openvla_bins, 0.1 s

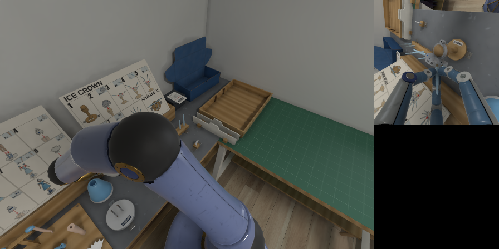R -209 140 643, 40 9 91, -65 73 22, 4, tips 0 -10 146, 10 6 147, -8 5 147. Base. Camera 725, 0 -69 -73

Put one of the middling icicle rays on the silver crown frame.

128 128 128 128 128 128 0 128 128 128 128 128 128 128 128 128 128 128 128
